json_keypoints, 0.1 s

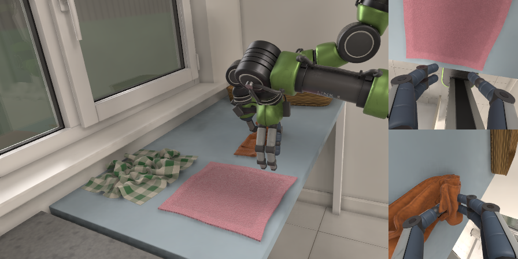R 510 -234 828, -28 -67 -69, -27 -63 72, 15, tips 0 -17 144, 12 14 147, -12 14 146. L 352 149 897, 0 0 -100, 8 -100 0, 56, tips 0 37 146, 12 -36 146, -12 -36 147. Base. Camera 126 782 1231, 53 -77 -35, -84 -53 -12
{"right": {"points": [544.0, -154.2, 910.9, 515.2, -223.4, 815.6, 505.8, -245.3, 840.7], "thumb": [0.0, -17.4, 144.4], "index": [11.5, 14.3, 146.6], "middle": [-11.5, 14.4, 146.4]}, "left": {"points": [352.2, 149.0, 1017.0, 354.7, 111.6, 896.9, 348.9, 187.0, 897.1], "thumb": [0.0, 36.8, 145.5], "index": [11.5, -35.7, 146.5], "middle": [-11.5, -36.1, 146.6]}, "base": [0.0, 0.0, 0.000]}

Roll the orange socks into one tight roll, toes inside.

{"right": {"points": [541.5, -160.2, 923.5, 521.5, -209.1, 811.2, 502.2, -253.9, 852.3], "thumb": [0.0, -31.2, 145.7], "index": [11.5, 29.9, 146.4], "middle": [-11.5, 29.4, 146.1]}, "left": {"points": [352.1, 148.8, 1017.0, 354.6, 111.3, 896.9, 348.9, 187.2, 897.2], "thumb": [0.0, 36.5, 145.6]}}
